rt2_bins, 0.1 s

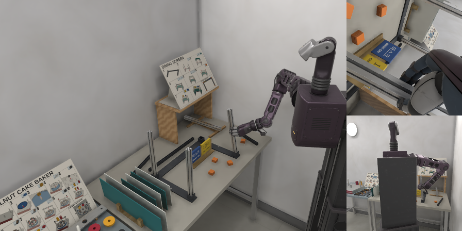R 373 -362 183, 75 -54 -38, 55 83 -10, 16, tips 3 26 103, 17 53 105, 4 55 105, -10 55 102, -22 55 92. Base. Camera 374 1130 1157, 20 -84 -50, -98 -19 -7

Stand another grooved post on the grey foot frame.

0 123 126 127 130 122 128 252 128 128 128 128 128 128 128 128 128 128 128 128 128 128 128 128 128 128
